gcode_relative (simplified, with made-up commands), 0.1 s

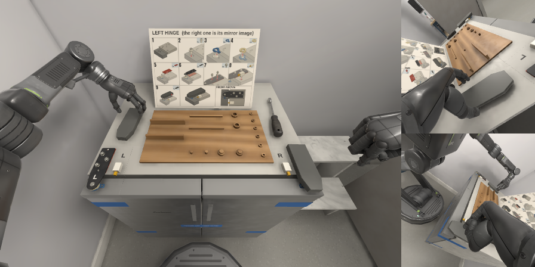R 318 -364 152, 0 0 -100, 3 100 0, 0, tips 21 44 80, 17 48 124, 6 43 75, -10 40 66, -22 39 59. L 607 275 49, 0 0 -100, 9 100 0, 74, tips 15 -3 124, 23 -92 126, 6 -93 125, -10 -40 66, -21 -39 60. Base. Head 0 43. Camera 128 -1 468, 65 0 -76, 0 -100 0

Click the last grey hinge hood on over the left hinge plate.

T2 G91 G1 X-0.3 Y-0.1 Z-2.4 A0.0 B0.2 C0.0 S70.3
T2 M100 (thumb) 0.2 -2.6 -0.1
T2 M100 (index) 0.4 1.2 0.1
T2 M100 (middle) 0.0 1.7 0.0
